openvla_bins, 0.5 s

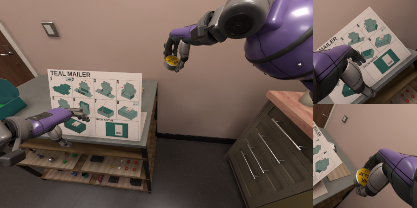R 55 -144 393, -18 50 85, -45 -81 38, 48, tips 15 15 124, 20 78 125, 4 77 125, -13 72 122. L -274 93 399, 7 58 81, -27 80 -54, 79, tips 15 0 124, 21 -94 125, 4 -94 125, -12 -95 122. Base. Head -14 40. Camera 1312, 0 -77 -64

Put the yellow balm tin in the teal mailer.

128 128 128 128 128 128 88 128 128 128 128 128 128 128 128 128 128 128 128 128 128 128 128 128 128 210 128 128 128 128 128 128 128 128 128 128 128 128 136 164 125 128 128
